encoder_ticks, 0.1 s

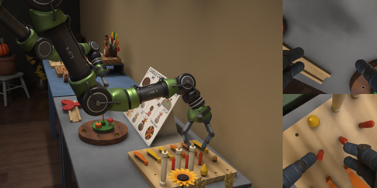R joints 27 18 82 -28 -70 -154, 525 -524 121, -19 -10 -98, -58 81 3, 39, tips 0 -29 145, 12 28 147, -12 28 147. L joints 4 39 48 42 -95 92, 665 190 129, -13 -3 -99, 5 -100 3, 75, tips 0 47 145, 12 -46 147, -12 -45 147. Torso joints 706. Base. Camera -458 -1070 685, 72 61 -32, 65 -76 3
2350,2253,2976,1734,1251,291,39,0,-29,145,12,28,147,-12,28,147,2099,2496,2598,2520,970,3095,75,0,47,145,12,-46,147,-12,-45,147,706,0,0,2048

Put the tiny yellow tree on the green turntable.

2398,2282,2899,1688,1284,347,39,0,-29,145,12,28,146,-12,28,147,2099,2496,2599,2520,970,3095,76,0,47,145,12,-46,147,-12,-45,147,706,0,0,2048
